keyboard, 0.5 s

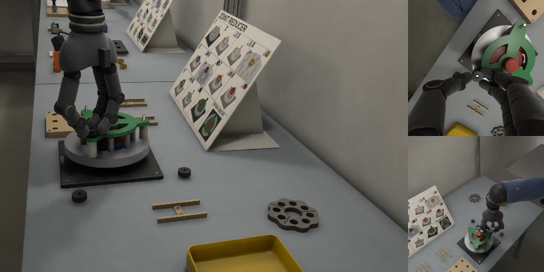R -189 332 755, 0 100 0, 58 0 82, 15, tips 0 -19 176, 15 19 178, -15 17 178. Base. Camera 450, 3 41 91, 100 -8 0

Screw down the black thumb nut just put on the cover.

> a1 w2 e49 x15 thumb 0 -2 1 middle 0 1 1
